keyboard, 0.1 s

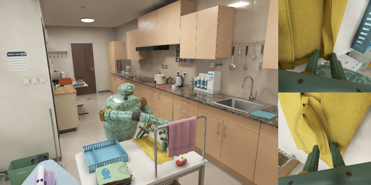R 178 793 1311, -27 83 -48, 61 54 58, 26. L -30 795 1555, -64 70 -31, -63 -71 -31, 26. Base. Camera 824, -1 22 97, 100 3 0

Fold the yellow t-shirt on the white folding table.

R> d1 r1 w1 L> d1 r1 l1
